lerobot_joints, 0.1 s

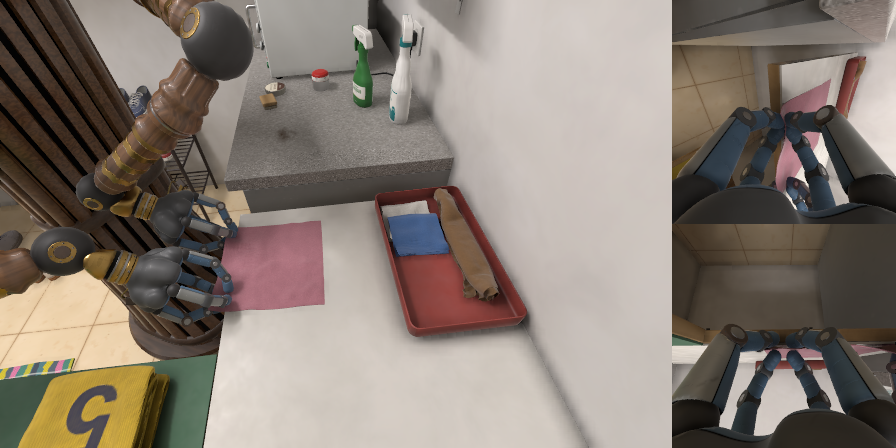R joints 94 69 -142 142 0 -47 10, 459 -216 830, 64 31 -70, 15 85 51, 22, tips 0 -23 177, 18 -1 176, 0 19 176, -19 -1 175. L joints -27 86 -134 119 62 -107 47, 378 -58 833, 72 33 -61, 10 82 56, 3, tips 0 13 175, 11 -1 174, 0 -10 174, -10 2 174. Torso joints 346. Base. Camera 834 -445 1419, -26 62 -74, 94 33 -5
{"right_j1.pos": 94.4, "right_j2.pos": 69.2, "right_j3.pos": -142.1, "right_j4.pos": 142.3, "right_j5.pos": -0.2, "right_j6.pos": -47.5, "right_j7.pos": 10.0, "right_grip.pos": 11, "right_thumb_x.pos": 0.0, "right_thumb_y.pos": -22.6, "right_thumb_z.pos": 176.8, "right_index_x.pos": 17.6, "right_index_y.pos": -0.7, "right_index_z.pos": 175.5, "right_middle_x.pos": 0.1, "right_middle_y.pos": 18.9, "right_middle_z.pos": 175.7, "right_ring_x.pos": -18.9, "right_ring_y.pos": -0.5, "right_ring_z.pos": 175.5, "left_j1.pos": -27.3, "left_j2.pos": 85.6, "left_j3.pos": -134.3, "left_j4.pos": 118.7, "left_j5.pos": 62.1, "left_j6.pos": -107.3, "left_j7.pos": 46.8, "left_grip.pos": 2, "left_thumb_x.pos": 0.0, "left_thumb_y.pos": 12.9, "left_thumb_z.pos": 175.3, "left_index_x.pos": 10.8, "left_index_y.pos": -0.5, "left_index_z.pos": 173.7, "left_middle_x.pos": 0.5, "left_middle_y.pos": -9.9, "left_middle_z.pos": 173.7, "left_ring_x.pos": -10.1, "left_ring_y.pos": 2.2, "left_ring_z.pos": 173.5, "t1.pos": 345.9, "forward.pos": 0.0, "left.pos": 0.0, "turn_left.pos": 0.0}

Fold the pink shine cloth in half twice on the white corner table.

{"right_j1.pos": 94.9, "right_j2.pos": 69.8, "right_j3.pos": -142.1, "right_j4.pos": 142.6, "right_j5.pos": -0.1, "right_j6.pos": -47.0, "right_j7.pos": 10.0, "right_grip.pos": 9, "right_thumb_x.pos": 0.0, "right_thumb_y.pos": -20.6, "right_thumb_z.pos": 175.8, "right_index_x.pos": 14.7, "right_index_y.pos": 0.3, "right_index_z.pos": 174.5, "right_middle_x.pos": 0.1, "right_middle_y.pos": 15.9, "right_middle_z.pos": 174.7, "right_ring_x.pos": -15.9, "right_ring_y.pos": 0.5, "right_ring_z.pos": 174.5, "left_j1.pos": -27.3, "left_j2.pos": 85.6, "left_j3.pos": -134.3, "left_j4.pos": 118.7, "left_j5.pos": 62.1, "left_j6.pos": -107.3, "left_j7.pos": 46.8, "left_grip.pos": 0, "left_thumb_x.pos": 0.0, "left_thumb_y.pos": 0.5, "left_thumb_z.pos": 167.5, "left_index_x.pos": -7.1, "left_index_y.pos": 0.4, "left_index_z.pos": 162.3, "left_middle_x.pos": -0.4, "left_middle_y.pos": 7.8, "left_middle_z.pos": 162.1, "left_ring_x.pos": 7.2, "left_ring_y.pos": 0.1, "left_ring_z.pos": 161.8, "t1.pos": 345.9, "forward.pos": 0.0, "left.pos": 0.0, "turn_left.pos": 0.0}
